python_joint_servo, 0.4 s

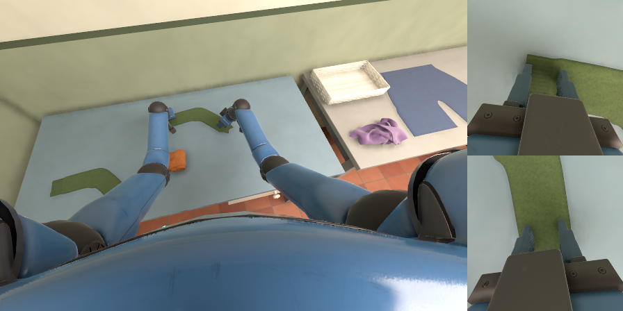R joints -14 31 59 20 -65 -41, 674 6 820, 33 41 -85, 78 -63 0, 40. L joints 5 31 58 -7 -59 14, 729 300 820, 50 15 -85, 30 -96 0, 41. Torso joints 676. Base. Camera 94 -4 1581, 44 -4 -90, -9 -100 0
right.servo_j([-0.246, 0.536, 1.038, 0.354, -1.137, -0.720])
right.gripper.move(0.040)
left.servo_j([0.092, 0.549, 1.017, -0.125, -1.027, 0.245])
left.gripper.move(0.041)
torso.move(0.676)
base.move(0.000, 0.000, 0.000)

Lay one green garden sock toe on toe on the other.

right.servo_j([-0.250, 0.550, 1.001, 0.351, -1.119, -0.722])
right.gripper.move(0.018)
left.servo_j([0.077, 0.558, 0.982, -0.136, -1.005, 0.266])
left.gripper.move(0.014)
